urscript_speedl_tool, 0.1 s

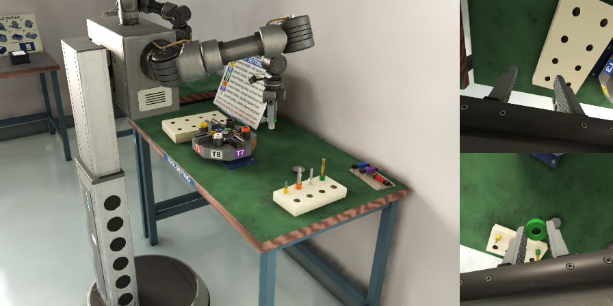R 154 651 1595, 0 100 0, 33 0 94, 31. L -218 656 2114, 0 100 0, 52 0 -86, 58. Base. Camera 889, 0 45 89, 100 0 0

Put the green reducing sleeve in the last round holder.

speedl(in_tool([0.212, 0.197, 0.033, 0.00, 0.00, 0.00]), a=5) # right
rq_move(255) # right
speedl(in_tool([0.000, 0.000, 0.000, 0.00, 0.00, 0.00]), a=5) # left
rq_move(120) # left
set_base([0.000, 0.000, 0.00])
